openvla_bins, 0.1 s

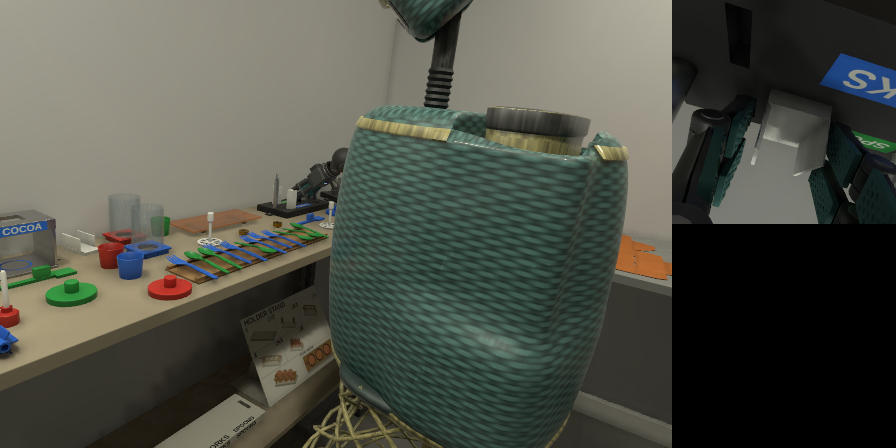R -132 -119 1697, -70 45 56, -54 17 -82, 52. Base. Camera 404, 10 -96 -26

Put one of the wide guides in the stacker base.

128 128 128 128 128 128 119 128 128 128
